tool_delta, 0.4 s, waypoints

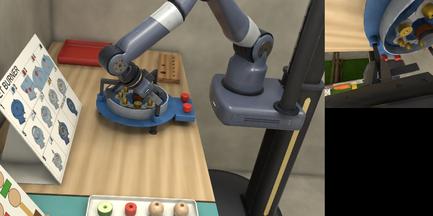R 43 563 997, 59 71 38, -54 0 84, 11. Base. Camera 701, 6 51 86, 99 -11 0

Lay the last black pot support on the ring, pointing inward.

R508500507500500500489 B500500500
